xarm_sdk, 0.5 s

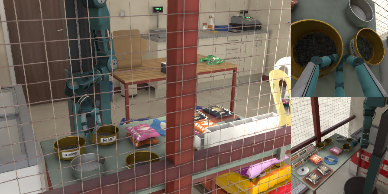R 318 -141 857, 61 -20 -77, -31 -95 0, 0, tips 0 -11 151, 5 3 151, -6 3 151. Camera 1514 -489 1449, -84 44 -32, 47 88 -1
arm.set_servo_cartesian([318.0, -141.4, 857.2, 179.7, -40.0, -17.8])
arm.set_gripper_position(0)
arm.move_thumb(0.0, -11.3, 151.0)
arm.move_index(5.1, 2.9, 150.9)
arm.move_middle(-5.7, 3.3, 151.5)

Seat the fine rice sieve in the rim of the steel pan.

arm.set_servo_cartesian([359.2, -168.9, 930.1, 180.4, -40.1, -17.8])
arm.set_gripper_position(107)
arm.move_thumb(0.0, 7.8, 139.2)
arm.move_index(-19.4, -11.0, 131.1)
arm.move_middle(19.9, -11.7, 130.5)
